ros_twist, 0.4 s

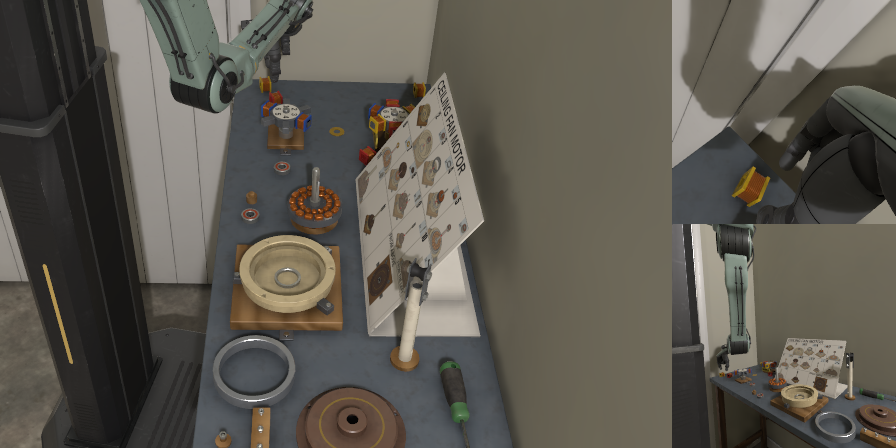R 133 557 59, 0 0 -100, -42 91 0, 25, tips 20 25 148, 19 87 150, 8 53 89, -13 49 80. Base. Camera 506 -1028 1019, -9 74 -66, 98 17 5

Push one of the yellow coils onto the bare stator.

twist: {linear: {x: -0.018, y: 0.001, z: -0.077}, angular: {x: 0.00, y: 0.00, z: -0.02}}
gripper: {position: 0.011}
thumb: {thumb_x: 0.000, thumb_y: 0.028, thumb_z: 0.000}
index: {index_x: 0.003, index_y: -0.022, index_z: 0.000}
middle: {middle_x: 0.000, middle_y: 0.000, middle_z: 0.000}
ring: {ring_x: 0.000, ring_y: 0.000, ring_z: 0.000}
cmd_vel: {linear: {x: 0.000, y: 0.000}, angular: {z: 0.000}}
